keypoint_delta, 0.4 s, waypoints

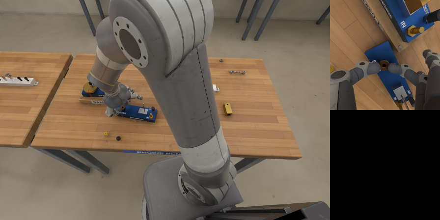R -209 671 442, -2 98 20, 64 -14 75, 16, tips 0 -22 158, 30 95 176, 0 17 161, -30 95 177. Base. Camera 720, 0 85 53, 100 0 0

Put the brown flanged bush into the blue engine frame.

R513500517488497485469508463t500510494i500500500m500485493r500501499 B500500500
